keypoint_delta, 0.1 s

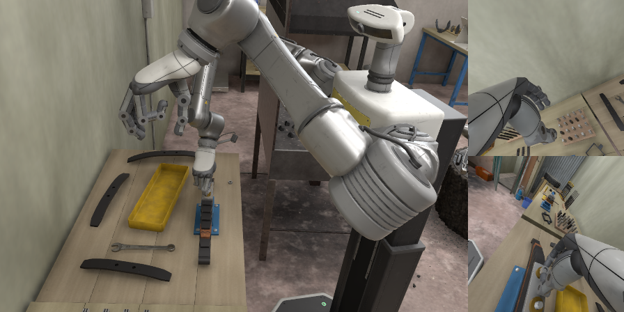R -55 786 1062, 0 100 -1, -20 0 -98, 4, tips 17 36 123, 19 65 124, 7 48 68, -11 46 60. L -117 315 606, 0 100 0, 98 0 19, 49, tips 13 -18 134, 25 -83 135, 6 -83 135, -11 -44 71. Base. Camera 939, 3 52 86, 100 -5 0

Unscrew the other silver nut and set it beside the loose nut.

R501502499501499506497499497t500500500i500502500m500500500r500499501 L500500499496501500505501502t500500500i500500500m500500500r500500501 B500500500
